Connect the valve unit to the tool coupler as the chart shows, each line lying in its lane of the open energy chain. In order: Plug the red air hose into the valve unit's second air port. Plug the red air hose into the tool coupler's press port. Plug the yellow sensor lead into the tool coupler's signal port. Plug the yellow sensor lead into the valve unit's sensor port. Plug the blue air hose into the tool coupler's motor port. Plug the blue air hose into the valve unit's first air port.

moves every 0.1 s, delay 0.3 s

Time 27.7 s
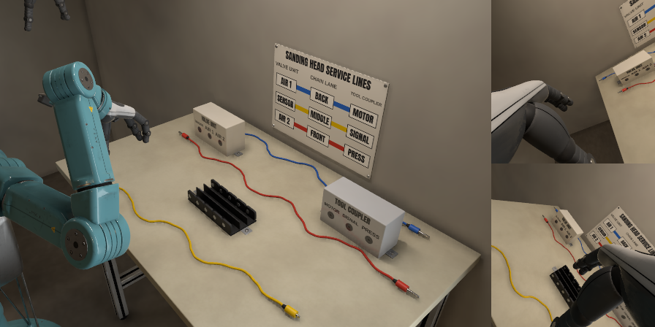C534 R434626453500600500551500586096t515488623i521606624m504606625e435636393 L372579538500600500449500414096t515512623i521394624m504394625e305577530

hold
B500497499
B501490495
B503481490
B504471485
B504462481
B505454477
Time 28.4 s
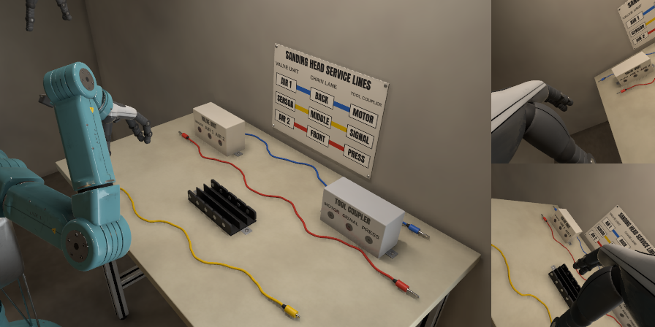C534 R438626450500600500552500585096t515488623i521606624m504606625e438636389 L377579535500600500448500415096t515512623i521394624m504394625e310577529

B505447473
B506441470
B506437468
B507435466
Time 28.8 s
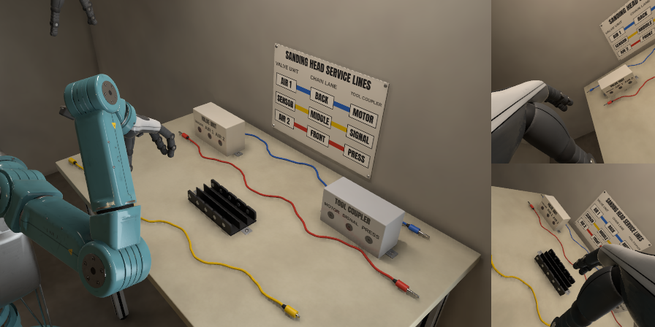C534 R456626432500600500558500581096t515488623i521606624m504606625e451636372 L401579522500600500442500419096t515512623i521394624m504394625e334577520

B507433465
B507432465
B506433466
B506436468
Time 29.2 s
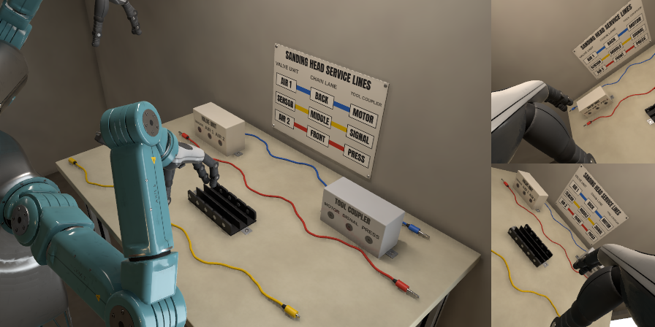C534 R480626404500600500566500575096t515488623i521606624m504606625e469636344 L435579499500600500434500425096t515512623i521394624m504394625e368577504

B506441470
B506446472
B505452475
B504459479
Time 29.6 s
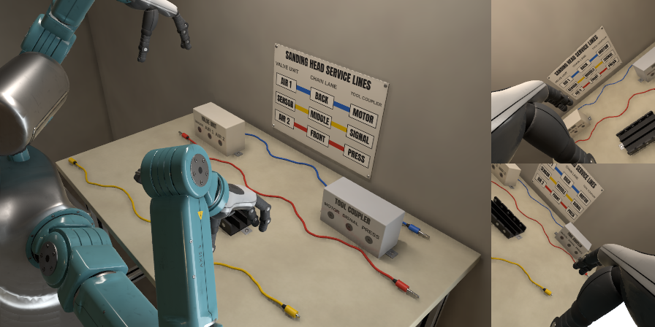C534 R501626374500600500573500568096t515488623i521606624m504606625e484636316 L465579473500600500427500432096t515512623i521394624m504394625e399577484

B503468483
B503477488
B502487493
hold
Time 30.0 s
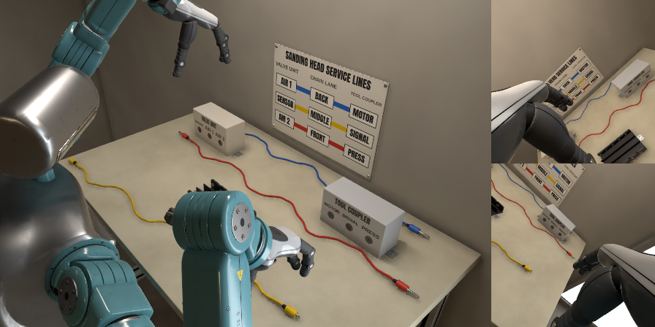C534 R513626353500600500578500563096t515488623i521606624m504606625e492636296 L484579454500600500422500437096t515512623i521394624m504394625e418577470

hold
hold
hold
hold
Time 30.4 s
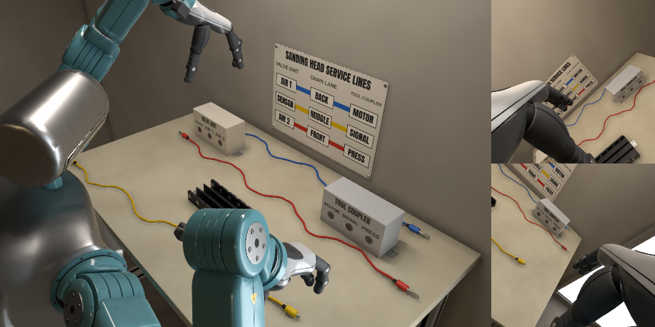C534 R515626350500600500578500562096t515488623i521606624m504606625e494636293 L487579451500600500422500438096t515512623i521394624m504394625e422577468

hold
hold
hold
Li499500500m500510500
Li497500500m500534493
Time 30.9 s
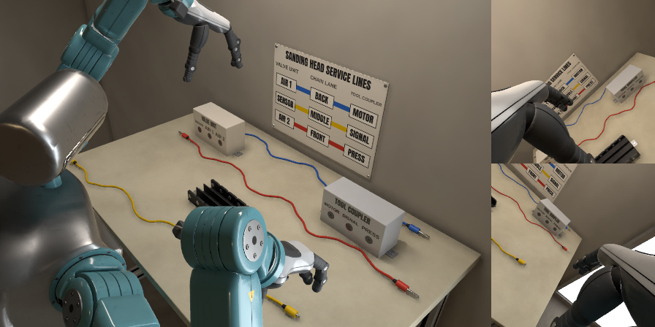C534 R515626350500600500578500562096t515488623i521606624m504606625e494636293 L487579451500600500422500438096t515512623i521394624m504394625e422577468

Li495500500m501555471
Li495500500m502551457
Lm502530460
hold
hold
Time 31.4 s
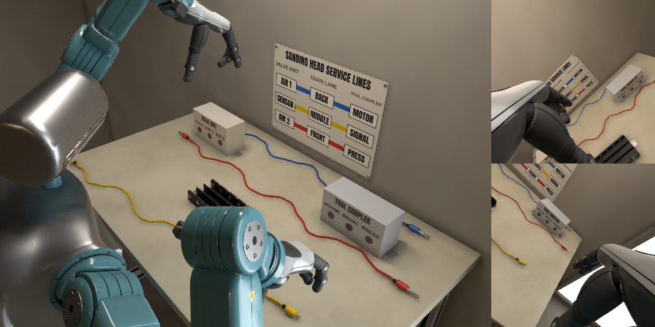C534 R515626350500600500578500562096t515488623i521606624m504606625e494636293 L487579451500600500422500438076t515512623i517395624m505447601e422577468

Lm500500494
hold
hold
Ri499500500m500492500
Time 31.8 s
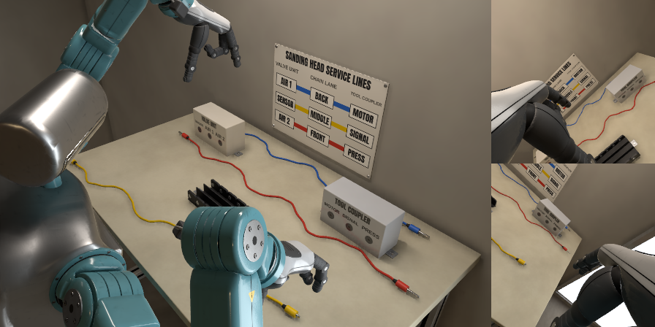C534 R515626350500600500578500562096t515488623i521606624m504606625e494636293 L487579451500600500422500438072t515512623i515395624m506457577e422577468

Ri497500500m500470494
Ri495500500m501447474
Ri495500500m502447453
Rm502467456
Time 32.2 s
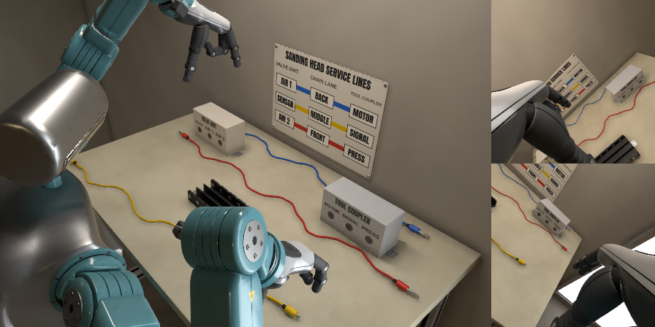C534 R515626350500600500578500562096t515488623i520606624m504596625e494636293 L487579451500600500422500438072t515512623i515395624m506456574e422577468

Rm501489473
hold
Rm500500497
hold
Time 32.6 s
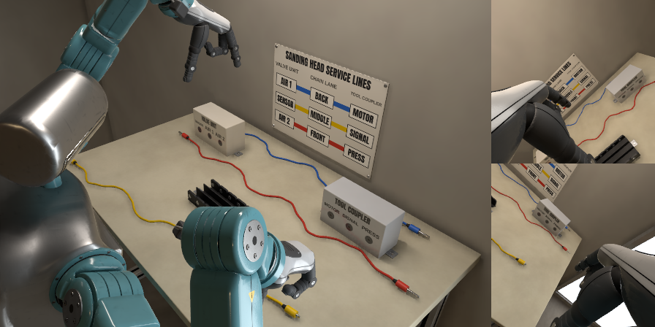C534 R515626350500600500578500562072t515488623i515605624m506544577e494636293 L487579451500600500422500438072t515512623i515395624m506456574e422577468

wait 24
R505503504499500499500t500505502i500489502 L497506508501500501500
R511506509498500499500t500511501i500484500 L494512518502500501500e490501524
R517510516497500498500t500512501i500484497 L490520530503500502500e481500534
R522513520497500497500t500512500i500488490 L486525537503500503500e473499538
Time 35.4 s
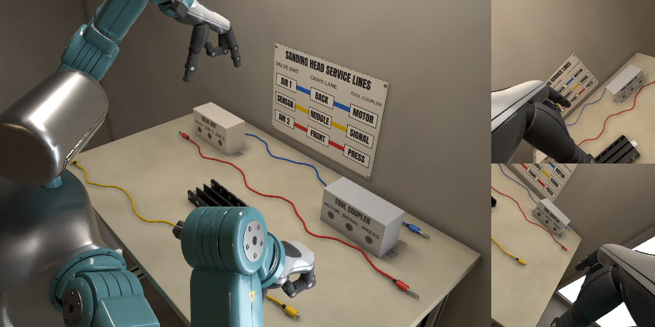C534 R515626350500600500578500562072t515488623i515605624m506544574e494636293 L487579451500600500422500438072t515512623i515395624m506456574e422578469

R524514521496500496500i500489483 L485529540503500504500e471501537
R525514521496499496500t500504499i501489486 L485529542504500504500e474505535
R525515521496499496500t500500498i501490492 L485529542504500504500e479512535
R526515522496500496500t500504494i501490498 L485529542504499503500e481516534
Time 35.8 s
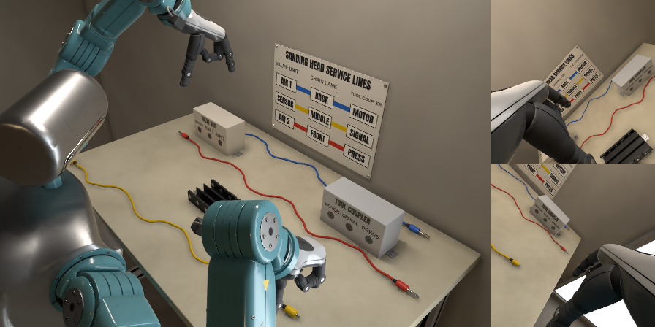C534 R523631356503600495578500562048t515502627i515584619m506544574e496634294 L482588464497600505422500438072t515512623i515395624m506456574e412578484

R526515522496500496500t501510486i501495500 L486530542504499503500e481517531
R526515522496500496500t501512483i501495500 L485530542504500504500
R525515521496500496500t500510486 L485529541504500504500
R525514521496500496500t500509493 L485529541504500504500
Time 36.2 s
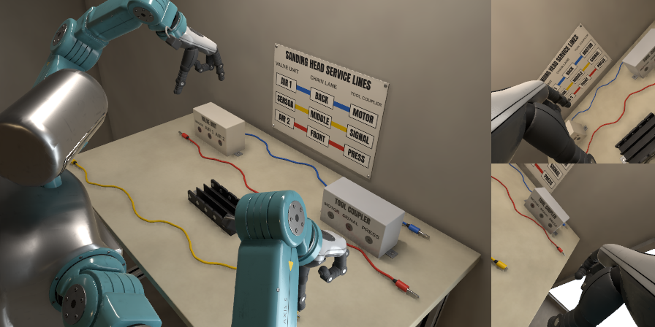C534 R534637365508599489578501563037t516506622i517571608m506544574e499629298 L476601482492599511422500437072t515512623i515395624m506456574e403584498

R526514522496500496500t501509498 L486529542504500504500
R526515522496500496500t500502499i500497499 L486529542505500504500
R525515522497500496500t500505499i501491497m500500498 L485530542505499503500e476517517
R525515521497499496500t500501500i499500500m500499500 L485529542504499503500
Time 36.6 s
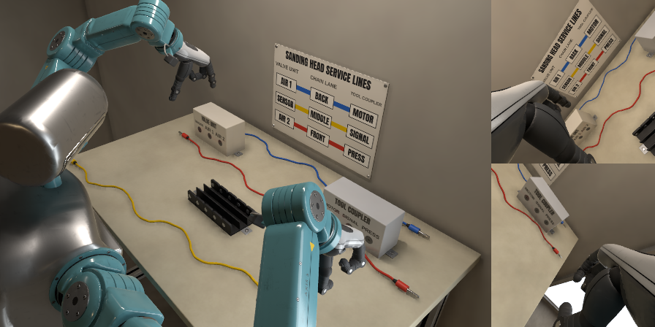C534 R545643374513598483578501563022t516520607i517568608m506544574e505624303 L469613500486598517422500438072t515512623i515395624m506456574e394592509

R526514521496499496500t501503500i500502501 L485529542504500503500
R526515522496500496500t501502500m500500501 L485530541504500504500
R525515522496500496500e514495523 L485530541504500504500
R525515522496500496500t500501500e514497525 L485529542505500503500
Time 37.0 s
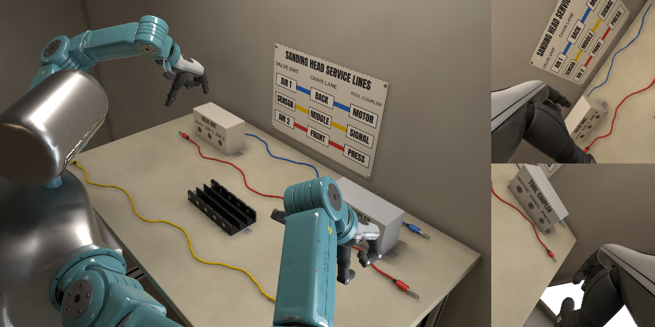C534 R556649383518596477578500563015t517524606i518564607m506543573e510620311 L463625518482596522422500437072t515512623i515395624m506456574e385600516

R525515521496500496500e513497526 L485529542505500503500
R525514522496499496500 L485530542504500503500
R526514522496499496500 L486530542504500503500
R526515522496500496500 L485530541505500503500
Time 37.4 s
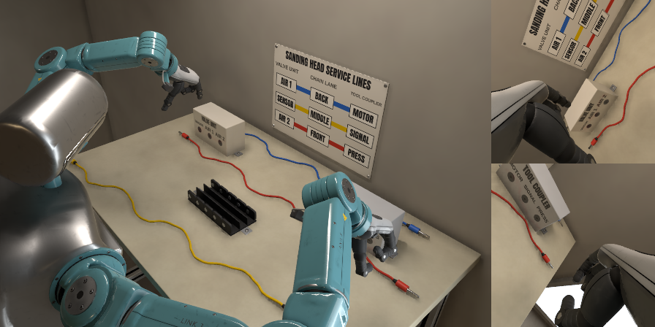C534 R567655392523593471578501563014t517526606i518567608m506544574e516617323 L456638535477593528422500437072t515512623i515395624m506456574e377609520

R525516521497500496500e508495530 L485530541505499503500
R524516520497500496500 L486531541504499503500
R524519519496499496500 L487534539504500503500
R522525519496499496500e505502530 L487538535504500503500
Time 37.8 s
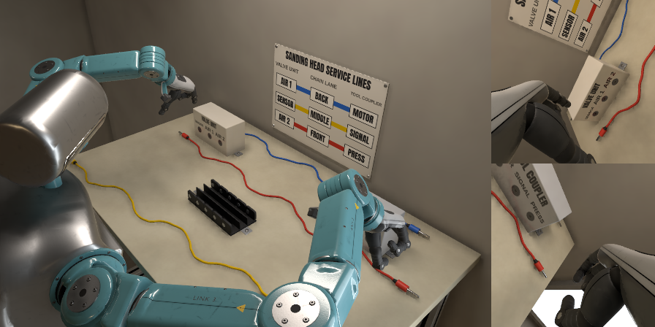C534 R578661401527590465578501563014t517526606i518567608m506544574e520616335 L449650553472590534423500437072t515512623i515395624m506456574e371617522

R518531515497500497500e504503528 L489541529504500502500
R514534511499500497500e504509522 L491543522503500502500
R508534506e504513514 L495538513
R504527503500500499500e503514507 L499528505
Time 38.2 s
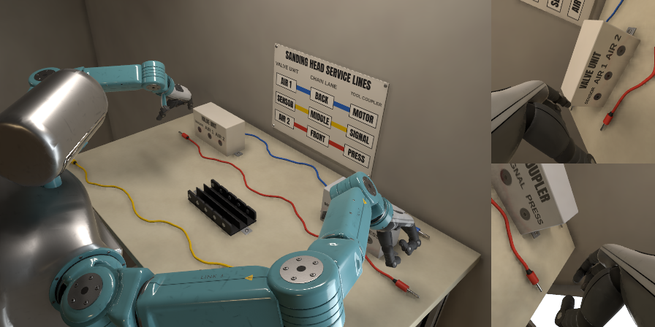C534 R587670409532586461577501564014t517526606i518567608m506544574e523616348 L444665569468586538423499436072t515512623i515395624m506456574e368623523

R501515501e501508502 L500515501
R500505500
hold
hold
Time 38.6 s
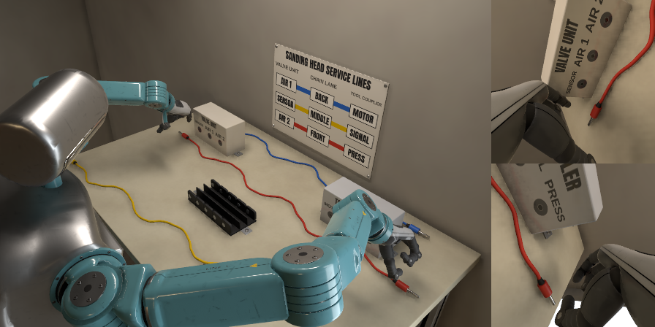C534 R590683411533585460577500563014t517526606i518567608m506544574e524621353 L442679574466585540423499436072t515512623i515395624m506456574e369628524

hold
hold
hold
hold
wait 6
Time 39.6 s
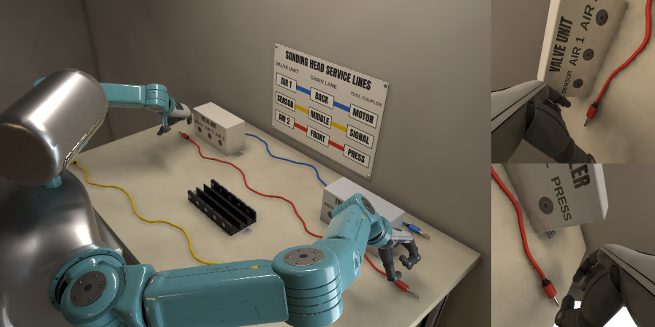C534 R590683411533585460577500563014t517526606i518567608m506544574e524621352 L442680574467585540423500436072t515512623i515395624m506456574e369627524

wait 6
R500508500500499500500 L500509500
R500515500500498501500 L500518500
R500515500 L500523500
R500509501500499500500 L500522500
R500506500e500497504 L497517498
R500505500e499495503 L495511496
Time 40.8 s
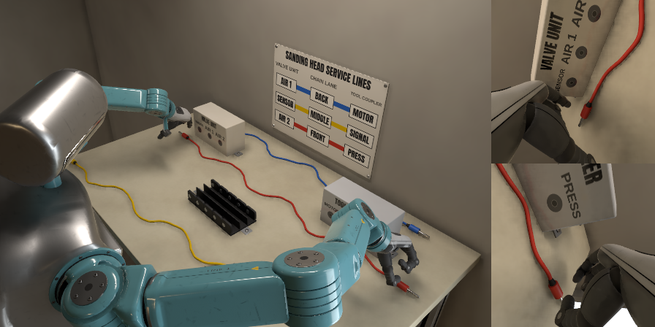C534 R590688411533586460576500565014t517526606i518567608m506544574e524623353 L442686574466585540423499436072t515512623i515395624m506456574e369630524

R500505500 L492505493
R500507500 L490502491
R500508500 L489501490
R500508500 L489500490
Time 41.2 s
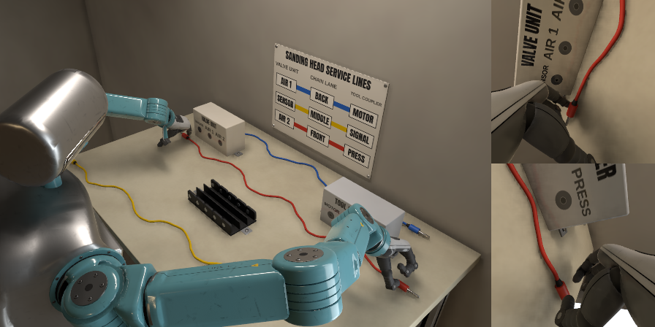C534 R590690411534585461576500565014t517526606i518567608m506544574e524622354 L440691572467585540423500436072t515512623i515394624m506456574e368632524

R500508500 L488500490
R500508500 L490500491
L494500494
hold
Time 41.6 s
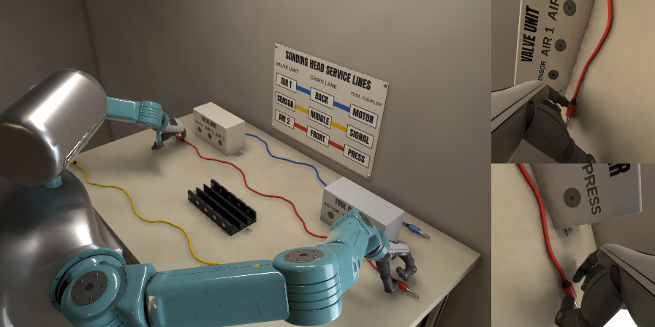C534 R590694411534585460576500565014t517526606i518567608m506544574e524624355 L435691568467585540423500436072t515512623i515394624m506456574e362632523

hold
hold
hold
hold
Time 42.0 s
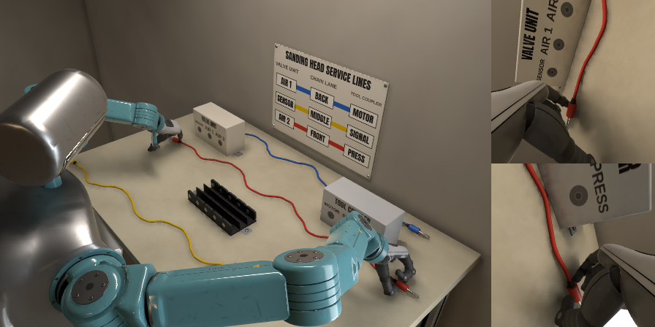C534 R590695411534585461576500565014t517526606i518567608m506544574e524624355 L434691567467585540423500436072t515512623i515394624m506456574e360632523

hold
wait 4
L504499505500496499500t500499500i500505501
L508499509500492499500t500494502i500512502e519496503
L511499510500490500500t500489501i500517498
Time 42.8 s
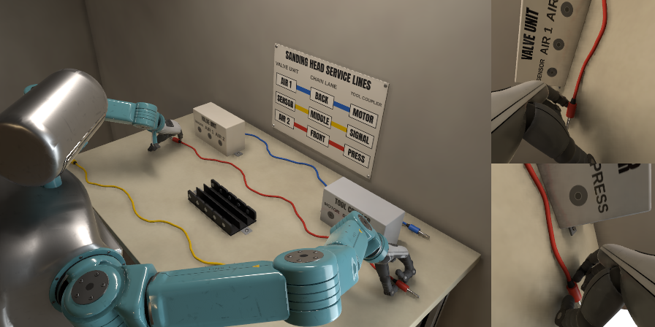C534 R590695411534585461576500565014t517526606i518567608m506544574e524624355 L434691567467585540423500436072t515512623i515394624m506456574e360632523

L511498510500490501500t500486501i500514495
L510498510500490500500t500488499i500512488
L510498511501490500500t500491494i501511485
L509502510501491500500t500490487i501510488
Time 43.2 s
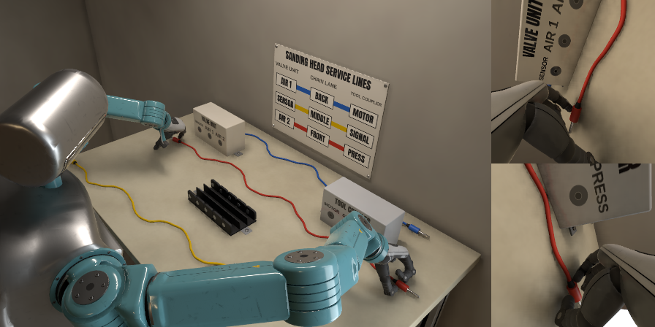C534 R590695411534585461576500565014t517526606i518567608m506544574e524624355 L438690570462585535432500427053t515502625i515412623m506456574e369631524

L508506508500493500500t500489484i501510494
L504511504500496500500t500490487i501509498
L501513501t501489493i501505500
L500509500t501490497i500504500
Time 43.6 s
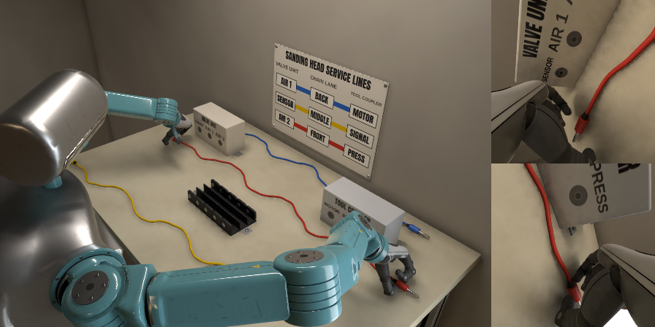C534 R590695411534585461576500565014t517526606i518567608m506544574e524624355 L441691574458585530442500419033t516488614i516425608m506456574e378632524

Lt500498499i500504499
Lt500495498i501510496m500500498
Lt501489496i503516493m500500497
Lt502483494i503516492m500500497
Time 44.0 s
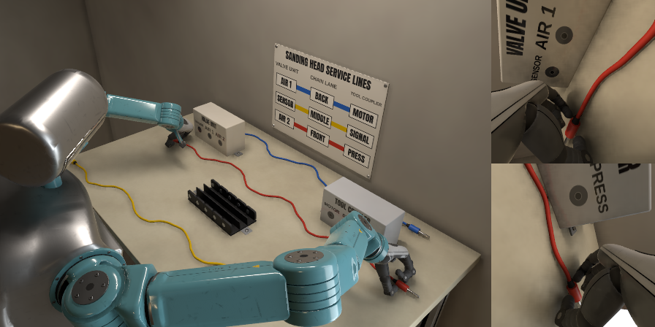C534 R590695411534585461576500565014t517526606i518567608m506544574e524624355 L441695575457585530443500418018t517477607i517431608m506456574e379633524

Rt500505500i500495500 Lt501499501i500500503m500500502
Lt500503501i499497504
Ri500495500 Lt500499500i500501502m501500500
Ri500495500 L500501500t501493498i501508497m500500497
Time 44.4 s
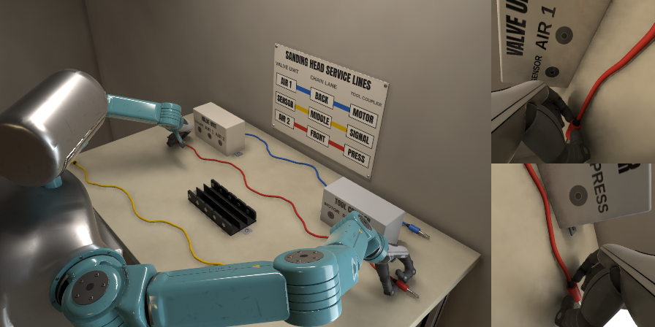C534 R590695411534585461576500565013t517527606i518567608m506544574e524624355 L441695575457585530443500418006t517471605i519442604m506457571e379633524

Rt500501500i501495500 Lt501491497i502510496
Rt500501500i501495500 Lt500501501i499499501m500500502
Ri500499499 Lt500498499i500503499m500500502
Rt500502499i500497498m500500499 Lt501494498i501506497m500500499
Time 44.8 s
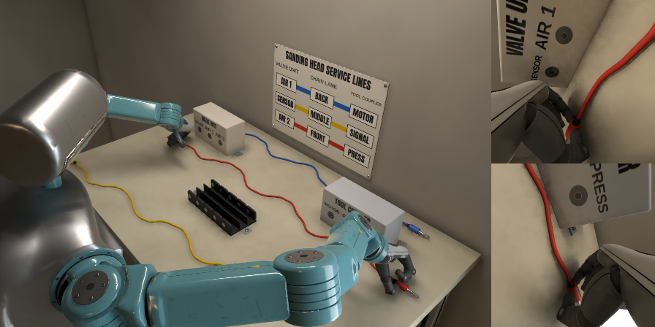C534 R590695411534585461576500565006t517531606i518561608m506544574e524624355 L441695575457585530443500418005t517469606i519442606m506457571e379633524

Rt501507497i501493496m500500497 Lt501491497i502508496m500500497
Rt501509495i502490495 Lt501491496i502510495m500500497
Rt501505497i501494497m500500497 Lt501491496i502511495m500500497
Rt500504498i501495498m500500497 Lm500500497
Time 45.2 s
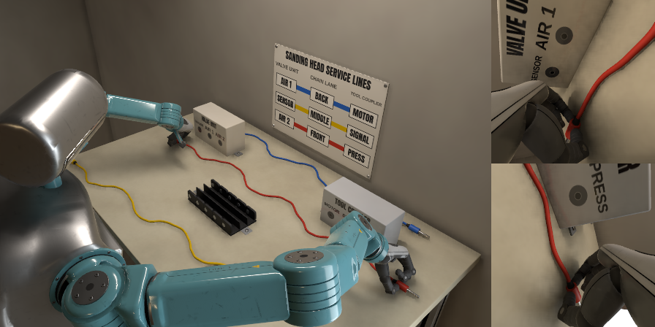C534 R590695411534585461576500565004t517532606i518559608m506544573e524624355 L441695575457585530443500418004t518468606i519442607m506457571e379633524

Rm500500497 Lm500500497
Rm500500497
Rm500500497 Lm500500497
R500500499 L499501500
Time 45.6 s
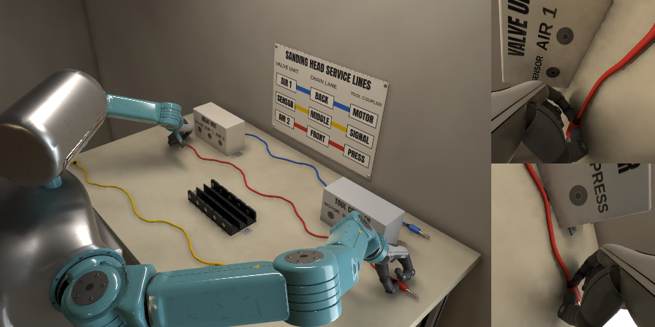C534 R590695411534585461576500565004t518533606i518559608m506544569e524624355 L441694575457585530443500418003t518467606i521442608m506457567e379633524

R500498495m500500497 L497499502500504500500
R499495491500499500500 L494496503500508500500i500511493m500499498
R498492487 L490493504500510500500
R497490484m500501498 L489491504500511500500
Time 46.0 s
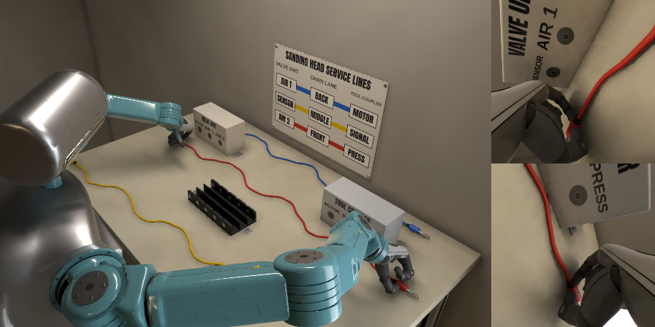C534 R590694410534585461576500565004t518533606i518559608m506544566e524624354 L441694575458585531441500419003t518467606i521442608m506457564e378633524

R495487482e496485482 L487487503500512500500
R491483479499500500500e494482478 L485482499500511500500
R484475475t500504498i501494497 L481475492500507501500
R478469472499501500500t500503498 L478470486500504501500
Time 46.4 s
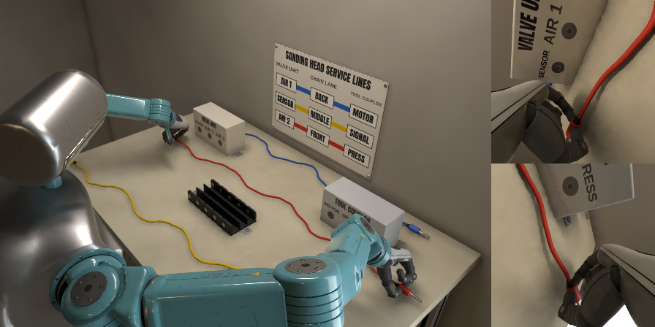C534 R589690404534585461575500566004t518533606i518559608m506545563e523620347 L437690577463585537429500430004t518467607i520442608m506456563e368632524

R474468469499502499500t500505498i501493497 L475468481501502501500
R472470467498502499500t500506497i501492496 L473471478
R469478464t501507497i502491496 L471478474501500502500
R468488462497501499500t501508496i502490495 L470488471501500502500
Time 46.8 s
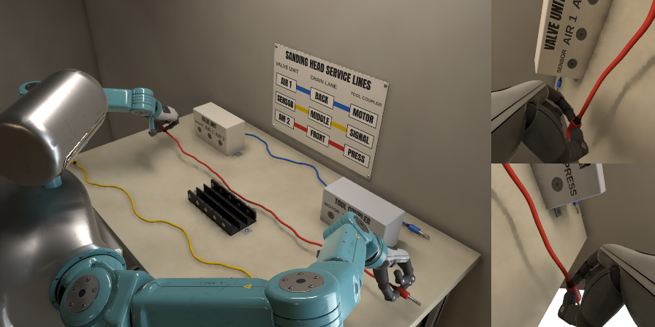C534 R581678393535585460576499565004t518533606i518559608m506545563e519614332 L428679571466585541424500436004t518467607i520442608m506456563e355629522

R471501467497501499500t501509495i502489494 L473501473502500502500
R477512474497501499500t500510495 L479513479502500502500
R487526485497501499500 L487526489502500503500
R496535493497501498500 L495535496502499503500
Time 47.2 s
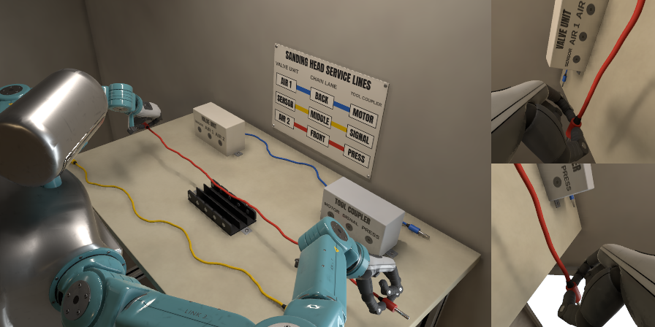C534 R568673378537583458576499565004t518533606i518559608m506545563e512618314 L417673560465583544423501436004t518467607i520442608m506456563e342631517

R500536500497500498500t500508496i502491495e508506509 L500536499502500502500
R499531503497498499500t500509496i502490495e508506510 L503531498501502502500e507502504
R496518509498495499500t500509495i502489494 L508518494501506501500e507499503
R494505516499490499500 L515505491501510500500
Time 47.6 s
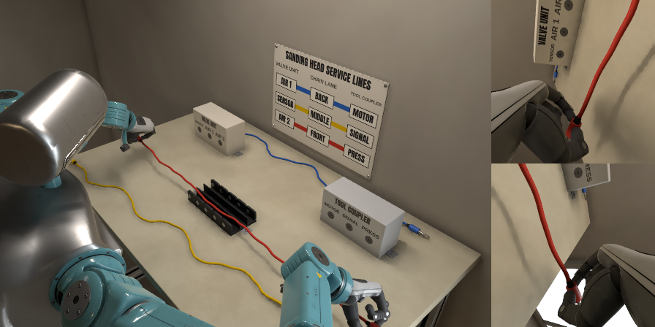C534 R565685375539580454577500564004t518533606i518559608m506545563e512622313 L414685557462580546423500436004t518467607i520442608m506456563e341634516

R494499521500486499500t500508496i502491495 L519499490502514500500
R496496523499484498500t499504498i501494497 L522497492502516501500
R499494522499482497500t499503498i501495497 L522495495504518501500
R502493521499481496500 L522493497504519501500
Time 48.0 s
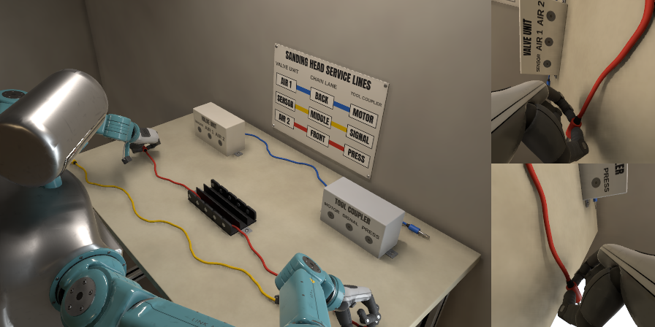C534 R563689381545579458568500574004t518533606i518559608m506545563e514622316 L419690554468579553415501447004t518467607i520442608m506456563e343633517

R503493520499481495500t500504498i501494497 L521492498505519500500
R504493521498480495500t500503498 L522492499505519500500
R504493521498480496500 L521493500505519501500
R504492520499481496500t500504498 L521493499505520501500
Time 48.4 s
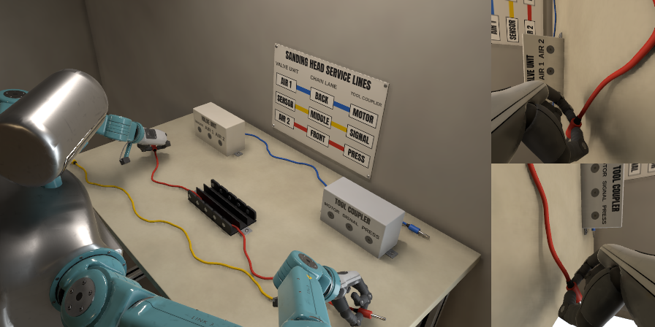C534 R564686390559575470546499589004t518533606i518559608m506545563e514622316 L429687553482575564404502471004t518467607i520442608m506456563e344633518

R504493520499481495500t500505498i501493497 L521492499505520500500
R503493520499480495500t500506497i501492496 L521493499504519500500
R502494520499480495500t500503498i501494497 L521494498504519500500
R502494520500481496500t500504498 L521494497504520500500
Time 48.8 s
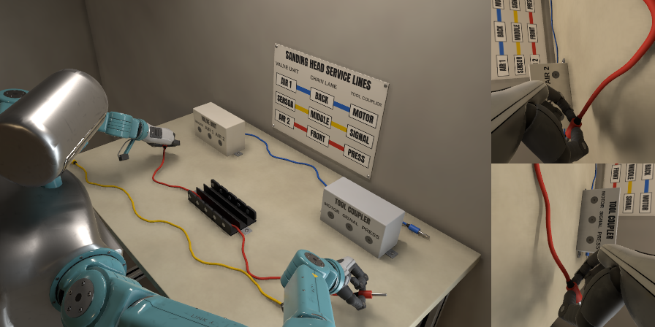C534 R566683399570570487519499598004t518533606i518559608m506545563e514620317 L439683553501569572400501500004t518467607i520442608m506456563e344633518

R501495521500481496500t500503498 L521494496503520499500
R499495521501480496500 L521496495502519499500e507494503
R498496521502480496500 L521497493502519499500e511491504
R497497520502481496500 L520496492502519499500e512489504
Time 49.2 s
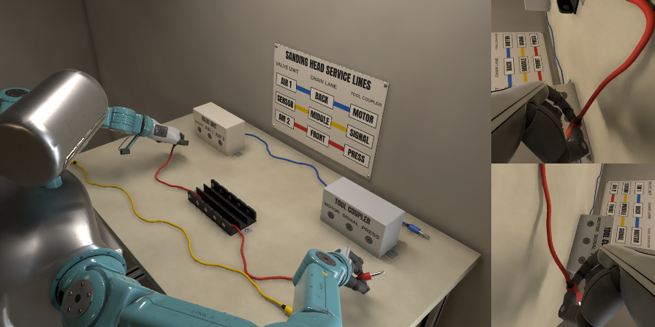C534 R567681409576565507491500600004t518533606i518559608m506545563e514618319 L449681552521566572404501528004t518467607i520442608m506456563e346632519

R497498519501483496500 L518497493501518499500e513490504
R498497517501484497500 L516497495501516499500e514490504
R498497516501485497500 L515498496502515499500e512494503
R498498516502486497500 L516497495502514499500
